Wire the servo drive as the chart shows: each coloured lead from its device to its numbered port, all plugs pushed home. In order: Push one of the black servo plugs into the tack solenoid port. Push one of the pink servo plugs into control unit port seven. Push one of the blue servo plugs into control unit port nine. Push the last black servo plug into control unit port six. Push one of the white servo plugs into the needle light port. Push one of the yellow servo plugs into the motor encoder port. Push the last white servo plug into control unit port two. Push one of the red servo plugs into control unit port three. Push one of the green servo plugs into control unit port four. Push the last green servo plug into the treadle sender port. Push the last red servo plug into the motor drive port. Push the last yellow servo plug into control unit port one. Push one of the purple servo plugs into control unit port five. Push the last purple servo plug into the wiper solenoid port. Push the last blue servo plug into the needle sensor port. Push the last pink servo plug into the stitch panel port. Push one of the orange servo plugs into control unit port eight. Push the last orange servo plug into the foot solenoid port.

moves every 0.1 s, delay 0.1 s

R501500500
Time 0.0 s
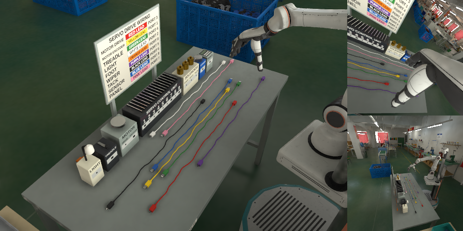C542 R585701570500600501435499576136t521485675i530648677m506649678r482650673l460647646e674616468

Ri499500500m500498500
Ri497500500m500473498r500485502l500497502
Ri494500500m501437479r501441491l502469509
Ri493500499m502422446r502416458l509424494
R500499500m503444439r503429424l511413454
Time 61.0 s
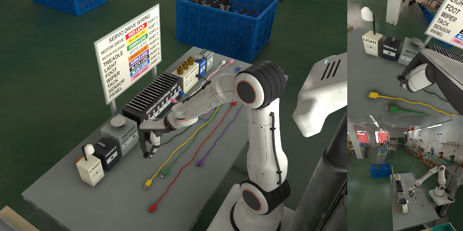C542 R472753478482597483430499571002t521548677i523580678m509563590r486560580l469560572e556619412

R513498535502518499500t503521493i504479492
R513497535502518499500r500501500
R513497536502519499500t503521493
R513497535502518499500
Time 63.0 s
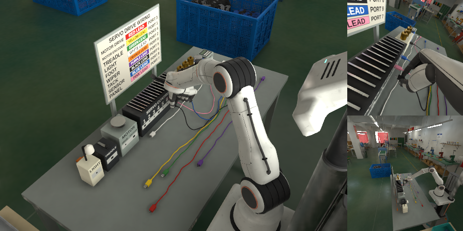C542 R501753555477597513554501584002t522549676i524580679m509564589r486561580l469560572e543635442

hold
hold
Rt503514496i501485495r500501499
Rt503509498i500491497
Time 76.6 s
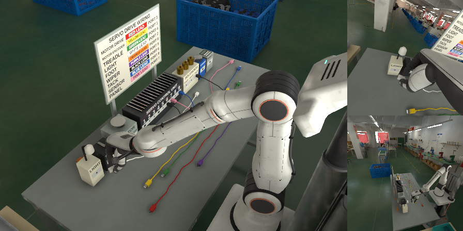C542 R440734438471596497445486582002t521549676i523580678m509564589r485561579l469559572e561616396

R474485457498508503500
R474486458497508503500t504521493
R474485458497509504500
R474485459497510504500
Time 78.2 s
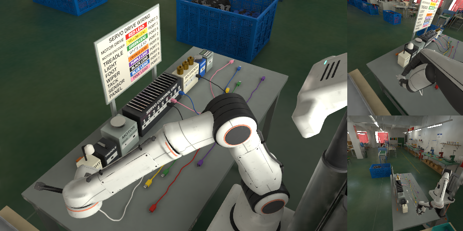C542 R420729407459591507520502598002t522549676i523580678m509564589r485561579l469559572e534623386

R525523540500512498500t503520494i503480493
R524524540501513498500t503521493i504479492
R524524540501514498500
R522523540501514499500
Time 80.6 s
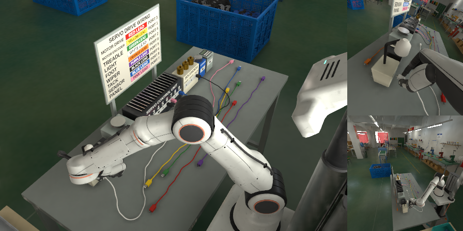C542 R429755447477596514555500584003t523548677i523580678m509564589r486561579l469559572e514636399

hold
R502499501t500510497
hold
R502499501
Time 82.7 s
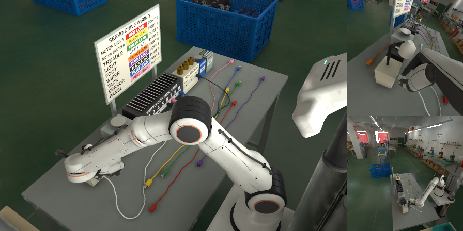C542 R427756449478596514555500583002t521549676i523580678m509564589r486561579l469559572e512637400

hold
hold
R498499501500501500500t505524492i504475490
R497499502500503500500t505527490i505472488
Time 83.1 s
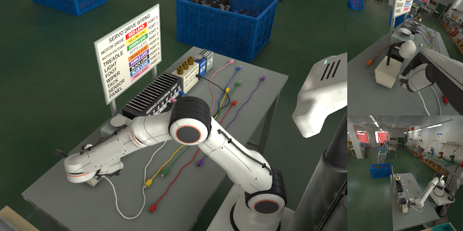C542 R427756449478596514555500583002t521550676i523581678m509564589r486561579l469559572e512637400

R497499502501503501500
R496499502501503501500i504471487
R496499501500502501500t506526491
R496499502
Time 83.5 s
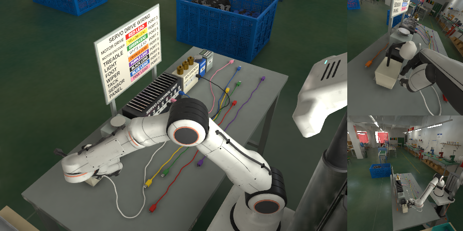C542 R427756449479596516560500580000t520551676i530580679m509564589r486561579l469559572e510639400

R495499502t509525491i499470487
R495499502
R495499503
R497500503t512527490i505472488
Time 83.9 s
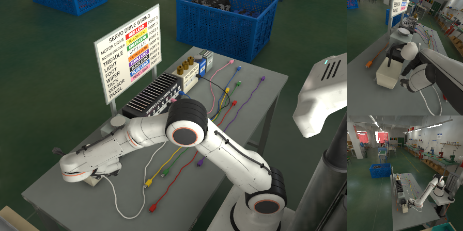C542 R425755449479596516560500580001t518550676i523580678m509564589r486561579l469559572e510639400

R496500503
R496500503
hold
hold
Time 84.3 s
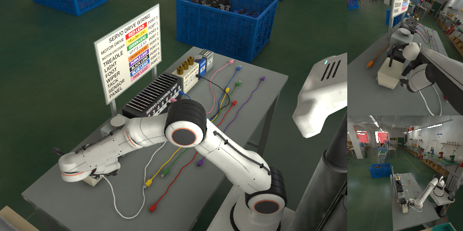C542 R425755450479596516560500580001t518550676i523581678m509564589r486561579l469559572e509640400

hold
R497500503501499501500
R497500504501498501500
R496499504500498501500t513527490
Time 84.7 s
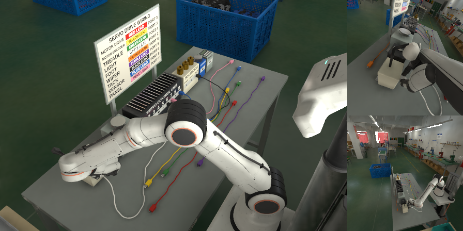C542 R425755450478596516559500580001t518550676i523581678m509564589r486561579l469559572e509640400

R496499505500498501500
R495499505
hold
R495499505t506527490
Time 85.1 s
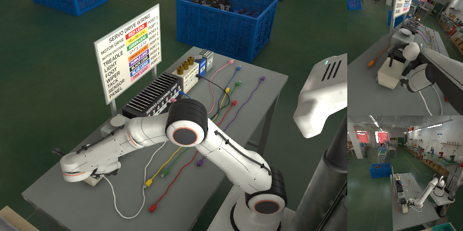C542 R425756450478596515558500582001t518550676i523581678m509564589r486561579l469559572e510639400

hold
hold
hold
R498499502t506521493i504478491
R501499501t502507498i501492498
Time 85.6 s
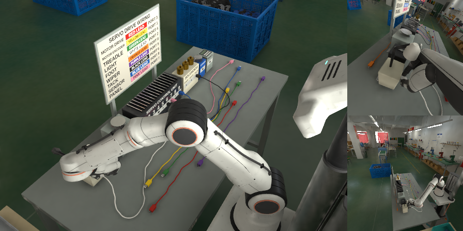C542 R425755450478596516558500582001t516550676i523581678m509564589r486561579l469559572e510639400

R501499501t500499500i500501500
Rt500499500
R501494500t500499500i500502500
R503488500500499500500t501498500i500502500
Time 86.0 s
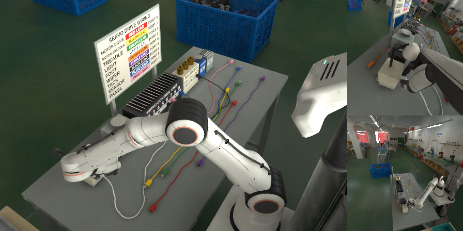C542 R425755450477596516557500582004t516548676i522582679m509564589r486561579l469559572e510639400

R506479499500497499500t501495500i499507500m500499502r500499502l500499502
R509475499501493499500t503489500i499512499m500501505
R512479500502489499500t503487500i499514499m500499507r500497508l501497507
R515487501502485498500t503491501i499510500m500498511r500498505l501498505
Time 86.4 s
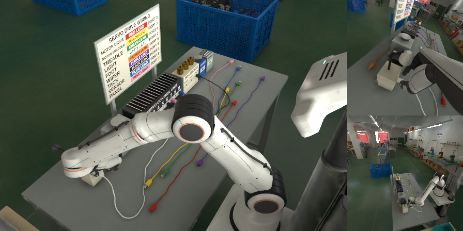C542 R426748450477596515553499585012t518543676i522589678m509564591r486560581l468558573e516634399

R516494502502483497500r500498509l501498508
R516498502501483497500m500501505r500499507
R516500502501483498500t501500500m500500503r500499507l501499505
R516499502501483499500m500500503r500500503
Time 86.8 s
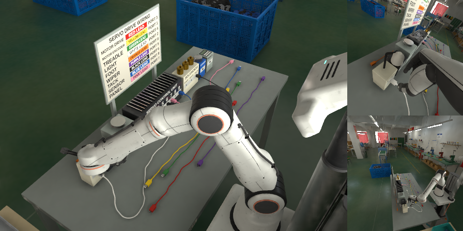C542 R433745451478597511527495596026t520534677i521599678m509563602r486557591l469556582e529626399

R517499502501483499500l501500502
R517500503501483498500m500500502
R517500503500484499500
R518500503500483499500
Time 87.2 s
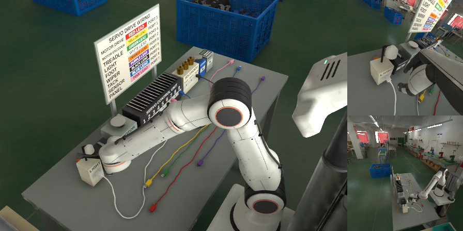C542 R440745451478597507501493600026t521534677i521599678m509562604r486557593l470555585e539621399

R520500503500483499500
R520500503500483500500
R520500503499483500500
R521501503499483500500
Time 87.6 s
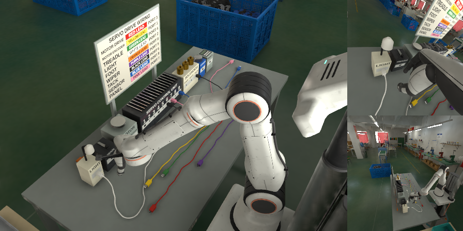C542 R447746452478597502478493597026t521534677i521599678m509562605r486557593l470555585e548618399

R521501503499483500500
R521501503499484500500
R521500504498484500500
R522501503498483500500
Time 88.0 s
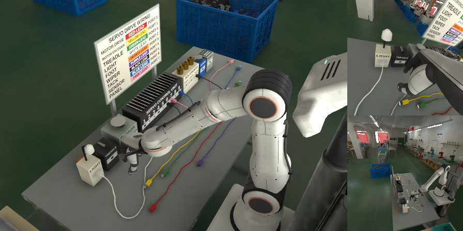C542 R455746453479598495453495588026t521534677i521599678m509562605r486557593l470555585e558616399

R521501504499484500500
R521501504498485500500
R521501504498484500500
R522502503497484499500
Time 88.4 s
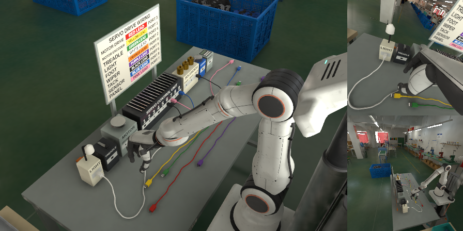C542 R466747454482597487430497572026t521534677i521599678m509562605r486557593l470555585e564616398

R522503503497484499500
R521506504497484499500
R517515503497487500500
R512523502497490500500
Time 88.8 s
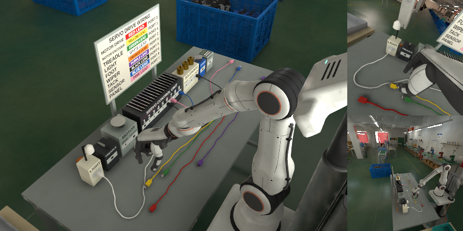C542 R474748455486597480416499555026t521534677i521599678m509562605r486557593l470555585e564616400

R507523501498494500500
R503517501
R502509500
R501503500
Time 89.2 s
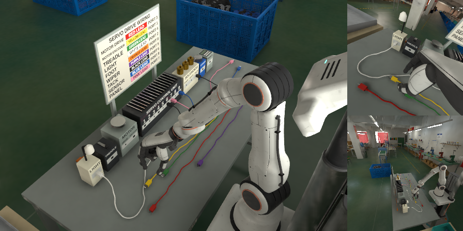C542 R478757456488596476411501546026t521534677i521599678m509562605r486557593l470555585e558617409

R501500500501500500500
hold
hold
hold
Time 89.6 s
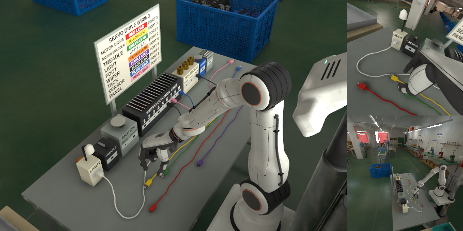C542 R478758456489597477411500546026t521534677i521599678m509562605r486557593l470555585e558618409

hold
R500499500
hold
hold
R500500499
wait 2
R499503496t500506500i500494500
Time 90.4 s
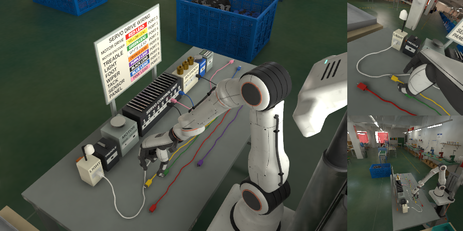C542 R478758456489597477411500546026t521534677i521599678m509562605r486557593l470555585e558618409

R496508492500501500500
R496511491499502499500i500493500
R496511491t500505500i500494500
R497511492t500503499i500496499
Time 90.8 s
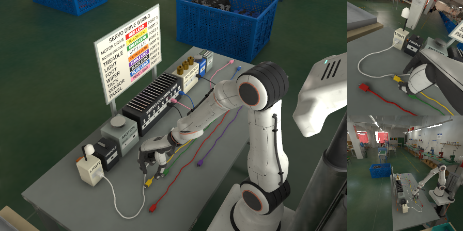C542 R476762453489596476412502547017t521539677i522593679m509562605r486557593l470555585e555618411

R498511494500501501500t501510498i501490497m500500497r500500497l500501497
R500510496t500501500i500498500m499500501r500499500l501500500
R502509498t501505499i501495499m499500499r500500499l500500499
R503506498t500507498i501492498m500500496r500501496l500501497
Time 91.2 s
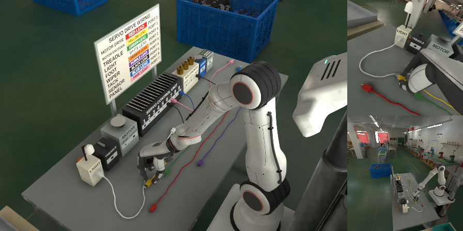C542 R475766450488596476412501548006t522546676i522585677m509562603r486557592l470556583e552619413

R505503497t499498501i499503501m500500501r500500501l500500501
R506502496
R507502496t499493502i498509502m500500503r500500503l500500502
R505503498t500497500m500500501r500500501l500500501
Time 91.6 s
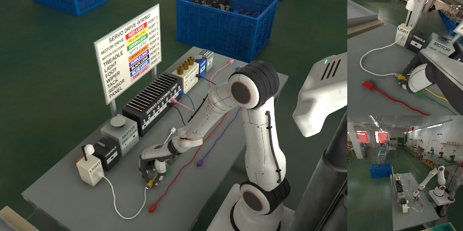C542 R477768449488596476412501548009t521545677i522587678m509562605r486557593l470555584e552619413

R502505499500500499500t500499500
hold
hold
hold
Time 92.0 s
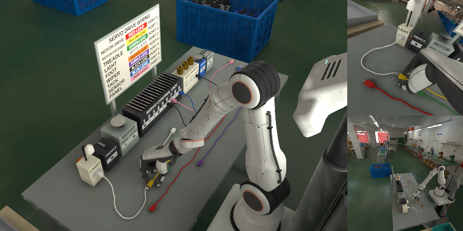C542 R477768449487596477412500548011t521543677i522589678m509562605r486557594l469556585e552619413

R503502499t500506500i500496500
R504501499
Rt500506500i500494500
Rt501505500i501494500
Rt501505500i501494500
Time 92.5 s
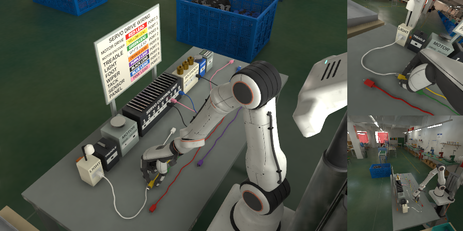C542 R478768449488596477412500548005t521548677i522587678m509562605r486557594l469556585e553619413

Rt500505500i501493500
Rt500506498i501492498
Rt501515495i502483494m500500496r500501497l501501497
Rt502523492i504475491r500500496l501501496
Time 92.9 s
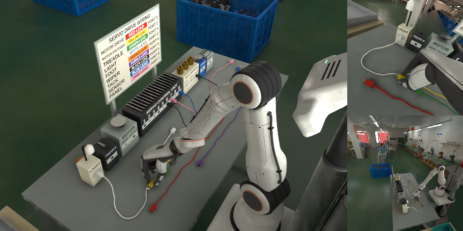C542 R478768449488596477412501548000t521551677i522584679m509562605r486557593l469556585e553619413

R501501498t502525492i504475491m500500495r500500496
R501498499m500500495r500500496l501501496
R499494502500501500500r500500496
R495490506500502500500m500500496r500500496l501501497
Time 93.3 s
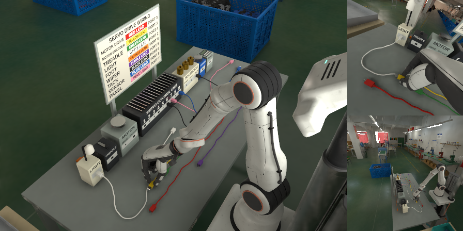C542 R478768449488596476412501548000t520551677i522581679m509562599r486557588l470557579e554619412

R488490512500505500500m500500496r500501496l500501497
R483494518500507500500
R479498522500509499500m500500496r499501496l500501497
R476500525500510500500m500500496r499501496l500501497
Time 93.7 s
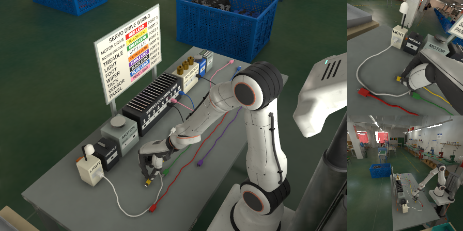C542 R472765455486596477417501555000t521559675i524574677m509562594r486558584l470558576e551620413

R475502526500511501500m500500496l500501497
R477505524501510500500t501501501i500501502m500499513r500499512l501497510
R486508515501507500500
R496508506i500499501
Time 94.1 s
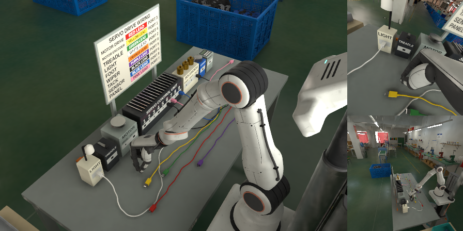C542 R461767465484596479426502567000t521558676i523575678m509561598r486557587l470557579e544623418

Rt501508497i501492497m500501502r500500502l500500501
R501499500t501505498i501495498m500500495r500500496l500500496
Rt501507498i501495498
Rt501505499i501496499m500500495r500500496l501501496
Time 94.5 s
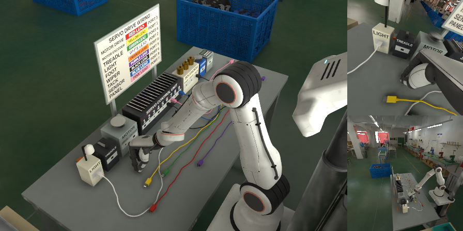C542 R461769466483596479427502568000t521558676i524575678m509562602r486557591l470556581e543624419

R501498500t501502499i500499499m500500498
R501496500t501492500i499508500m500500502r500500501l500500501
R502493499500499500500t500479501i499513500m500500505r500500503l500499502
R503490499t500478501i498519501m500500503
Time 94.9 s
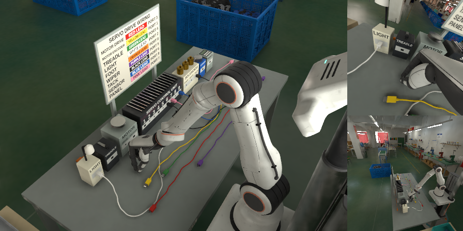C542 R461768466483596480427502568000t521555676i523579678m509561601r486557589l470556580e544623418

R503489499500499500500t500483500i498518500m500500503r500500503l500500502
R503489499500498500500m500500502r500500503l500500503
R503490498500497501500
R504490497500496501500
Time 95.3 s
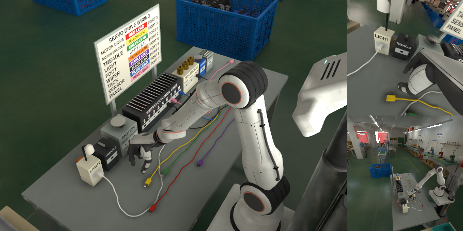C542 R462764465484596479425501566024t521534677i522598678m509561604r486557593l470556583e546622416

R507491496500495500500
R510492495500493500500
R512495493500492500500
R513497493500491500500
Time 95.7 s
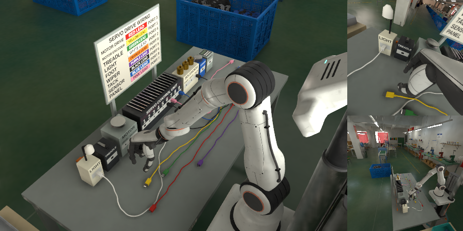C542 R465760464484596479420501560026t521534677i521599678m509562605r486557594l470556584e550620414

R513497493500490500500
R513498493499490500500
R513498493499490500500
R512499493500490500500
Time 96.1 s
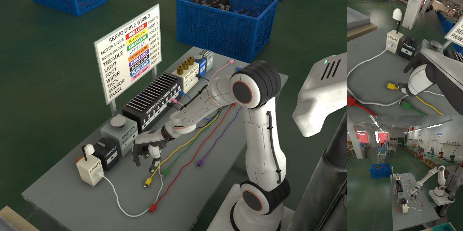C542 R470759461487597477413500548026t521534677i521599678m509562605r486557594l470556584e553619413

R511499493500491499500
R509499494499492499500
R506499497499495500500
R503499499
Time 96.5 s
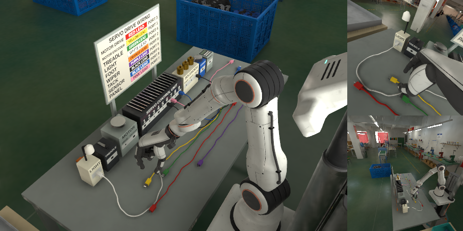C542 R475758458491597476406501535026t521534677i521599678m509562605r486557594l470556584e555619414

hold
hold
R499506493500502500500t500503500i500499500
R497512487500504500500t500506500i500496500
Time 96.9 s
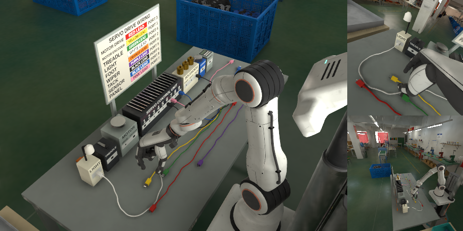C542 R476758458491597475406500535026t521534677i521599678m509562605r486557594l470556584e554619414

R497514486500504499500t500506500
R498512490500503500500t500505500i500496500
R500512494t500504500i500496500
R501512498500501500500t500504500i500496500
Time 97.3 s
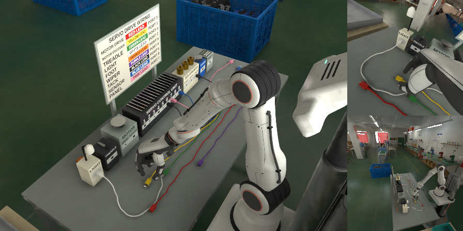C542 R474764453491596475408501539018t522540677i522596678m509561605r486557594l470556584e552620414

R500510500t500504500i500495500
R500507500t500504500i500495500
R500505499t500504500i500495500
R501503499t499504500i500495500
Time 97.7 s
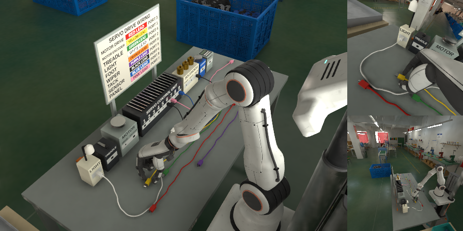C542 R474769452491596475408502540009t522545677i522590678m509561605r486557594l470556584e549621417

R501503499t499504500i500495500
Rt500504500i501495500
R502503499t500504500i500494500
Rt500505500i501493500
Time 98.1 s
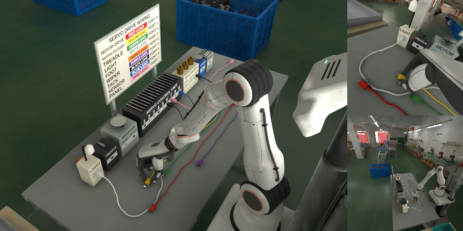C542 R474769452490597476408501540003t521549677i522586679m509561605r486557594l470556584e549621417

Rt500503499i500495498
Rt501511496i502487495m499500497r500501497l501500498
Rt502518493i503480492m500499495r500500496l501501496
R502501499t502521492i504479492m500500495r500500496
